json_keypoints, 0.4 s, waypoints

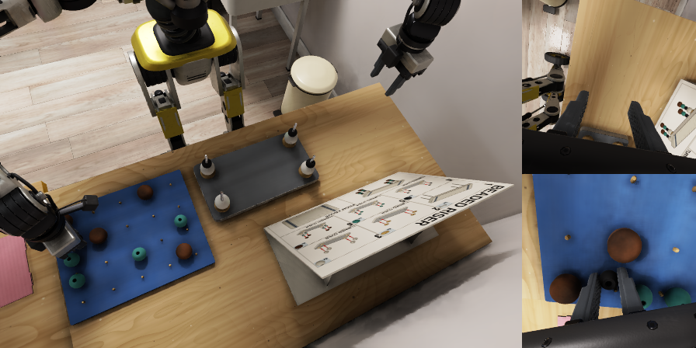R 412 -419 15, 0 0 -100, 94 33 0, 23. L 377 370 175, 0 0 -100, 100 4 0, 53. Base. Camera 682 -173 740, -32 26 -91, 42 90 11
{"right": {"points": [411.7, -418.5, 134.8, 392.0, -425.8, 14.7, 432.3, -411.8, 14.9]}, "left": {"points": [376.7, 370.3, 295.4, 412.9, 371.7, 175.4, 340.4, 368.7, 175.4]}, "base": [0.0, 0.0, 0.000]}

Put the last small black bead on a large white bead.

{"right": {"points": [412.4, -413.6, 166.8, 395.3, -420.0, 46.7, 430.7, -407.7, 46.9]}, "left": {"points": [377.4, 370.1, 295.0, 413.5, 371.4, 175.0, 341.0, 368.6, 175.1]}, "base": [-0.1, 0.0, 0.000]}
